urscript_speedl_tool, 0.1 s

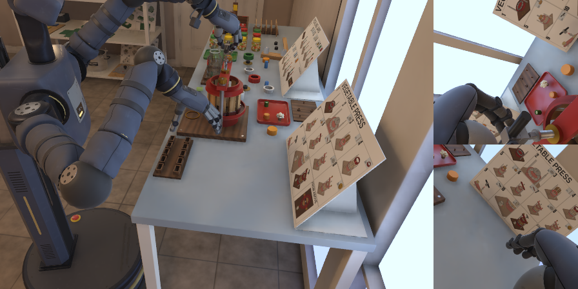R -42 485 747, 0 100 0, 99 0 15, 96, tips 15 -12 123, 21 106 124, 4 106 125, -13 107 122, -28 104 102. L 52 377 1096, 5 89 46, -99 -1 13, 14, tips 15 -32 124, 24 -60 125, 7 -60 125, -10 -43 56, -22 -42 51. Base. Camera 689, 2 59 81, 100 -4 0

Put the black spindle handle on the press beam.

speedl(in_tool([0.000, 0.000, 0.000, 0.00, 0.00, 0.00]), a=5) # right
rq_move(0) # right
set_thumb([0.000, 0.000, 0.000]) # right
set_index([0.000, 0.000, 0.000]) # right
set_middle([0.000, 0.000, 0.000]) # right
set_ring([0.000, 0.000, 0.000]) # right
set_little([0.000, 0.000, 0.000]) # right
speedl(in_tool([0.013, 0.011, 0.021, -0.01, 0.08, -0.10]), a=5) # left
rq_move(254) # left
set_thumb([0.000, 0.000, 0.000]) # left
set_index([0.000, 0.000, 0.000]) # left
set_middle([0.000, 0.000, 0.000]) # left
set_ring([0.000, 0.000, 0.000]) # left
set_little([0.000, 0.000, 0.000]) # left
set_base([0.000, 0.000, 0.00])
